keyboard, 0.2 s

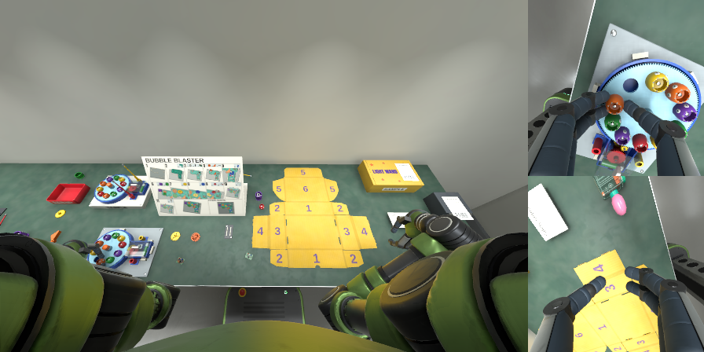R 481 652 197, 0 100 0, -34 0 -94, 26, tips 0 -23 146, 12 21 147, -12 21 147. L -652 764 131, 1 100 -2, -28 3 96, 18, tips 0 18 145, 12 -17 147, -12 -17 147. Base. Head 0 54. Camera 1565, 0 81 58, 100 0 0

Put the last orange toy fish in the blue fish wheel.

R> x1 L> x15 thumb 0 4 1 index 0 -3 0 middle 0 -2 0
